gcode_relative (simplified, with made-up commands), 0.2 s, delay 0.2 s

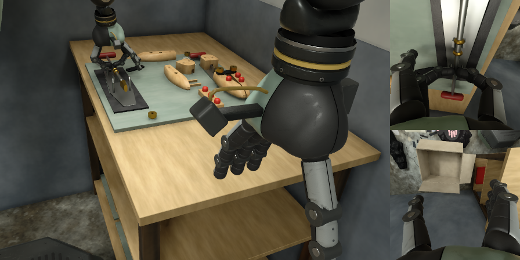R 375 -570 221, 0 0 -100, 0 100 0, 126, tips 0 -75 145, 23 74 147, 0 74 147, -23 74 147. L 385 259 48, 9 13 -99, -100 0 -9, 0, tips 0 10 128, 23 -78 145, 0 -7 130, -23 -89 140. Base. Camera 182 -767 467, 38 76 -53, 91 -41 6

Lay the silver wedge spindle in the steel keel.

T1 G91 G1 X-0.5 Y0.9 Z0.7
T2 G91 G1 X-0.9 Y0.8 Z-7.6 A0.3 B-0.1 C-0.1 S0.0
